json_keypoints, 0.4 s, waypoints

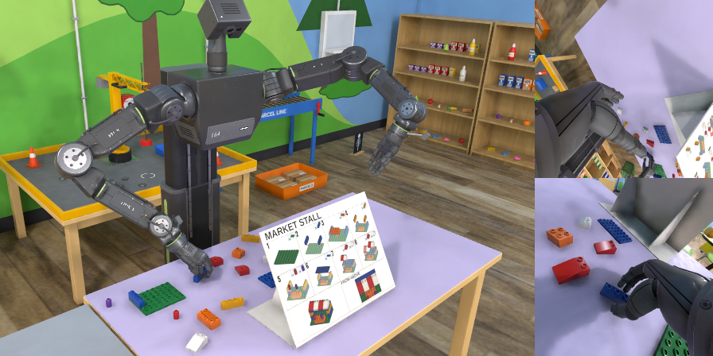R 267 -234 20, -11 23 -97, 90 43 0, 29, tips 12 19 104, 20 60 105, 5 59 105, -8 34 55, -18 32 50. L 496 310 301, 2 -80 -60, 53 -50 69, 81, tips 13 10 103, 18 -89 104, 3 -90 105, -11 -90 102, -24 -88 86. Base. Camera 1355 -1003 865, -67 64 -37, 68 73 3
{"right": {"points": [280.2, -261.3, 135.8, 245.0, -243.9, 19.8, 288.9, -223.3, 19.7], "thumb": [12.3, 18.5, 104.3], "index": [20.3, 59.8, 105.0], "middle": [5.2, 59.4, 105.3], "ring": [-8.2, 33.8, 55.2], "little": [-17.9, 32.5, 50.1]}, "left": {"points": [493.8, 405.9, 372.8, 522.6, 284.6, 335.6, 469.7, 334.9, 266.5], "thumb": [12.6, 10.3, 103.3], "index": [17.7, -89.0, 104.3], "middle": [3.4, -89.5, 105.2], "ring": [-10.5, -90.1, 102.1], "little": [-23.6, -87.9, 85.7]}, "base": [0.0, 0.0, 0.000]}

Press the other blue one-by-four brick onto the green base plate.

{"right": {"points": [280.8, -262.8, 136.1, 258.3, -237.8, 20.5, 276.3, -229.1, 20.6], "thumb": [15.3, 50.5, 93.4], "index": [18.4, 41.7, 101.2], "middle": [4.2, 40.1, 99.6], "ring": [-8.2, 33.8, 53.2], "little": [-17.9, 32.5, 48.1]}, "left": {"points": [494.3, 406.4, 372.3, 522.5, 284.7, 335.9, 470.0, 334.9, 266.3], "index": [17.8, -89.0, 104.3], "middle": [3.4, -89.5, 105.3]}, "base": [0.4, 0.1, 0.000]}
